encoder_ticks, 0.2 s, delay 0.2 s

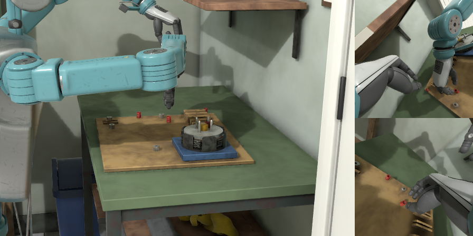R joints 114 29 -92 91 97 -54 -1, 591 -29 75, -1 0 -100, 45 89 0, 18, tips 15 30 124, 24 63 125, 7 64 125. L joints 147 25 -113 89 -70 42 -159, 623 27 235, 13 -12 -98, -73 66 -18, 1, tips 16 -35 124, 16 -59 125, 7 -43 74. Torso joints 137. Base. Camera -154 -1614 561, 42 86 -29, 90 -44 1
3345,2378,997,3087,3148,1436,2037,18,15,30,124,24,63,125,7,64,125,3718,2336,763,3061,1248,2531,239,1,16,-35,124,16,-59,125,7,-43,74,137,0,0,2048

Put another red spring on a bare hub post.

3314,2378,968,3093,3116,1479,2035,22,15,29,124,24,65,125,7,66,125,3715,2336,761,3062,1246,2528,240,1,16,-34,124,16,-59,125,7,-43,74,139,0,0,2048
